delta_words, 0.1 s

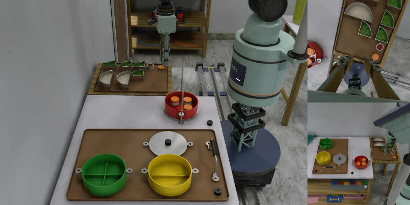R 54 754 1405, 0 100 -2, -12 2 99, 46. Base. Camera 867, 0 59 81, 100 0 0

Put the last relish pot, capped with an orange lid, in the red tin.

R left 5 down 12 away 54 tipaway 1 cw 5 B500500500
